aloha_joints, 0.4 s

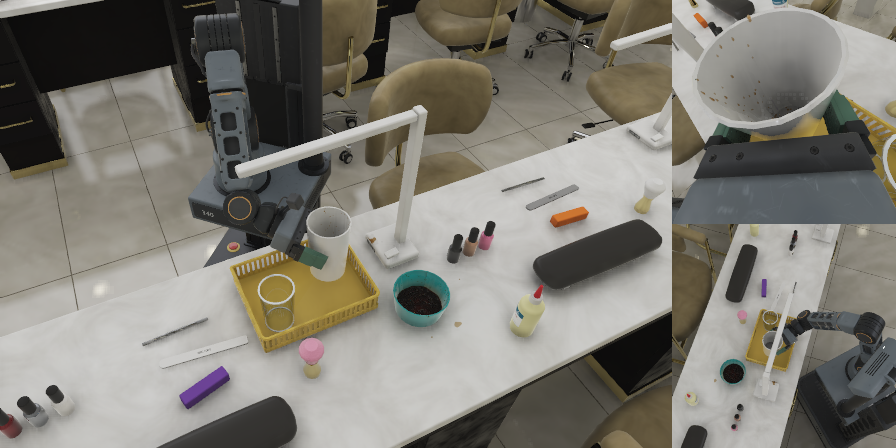R joints -30 11 129 98 59 40, 341 349 132, -6 94 -32, 100 8 3, 84. Torso joints 365. Camera 1021 594 973, -65 -21 -73, -33 94 2
[-0.531, 0.199, 2.253, 1.716, 1.025, 0.693, 0.89, 0.365]

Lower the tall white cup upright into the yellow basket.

[-0.519, 0.324, 2.293, 1.795, 1.079, 0.549, 0.79, 0.365]
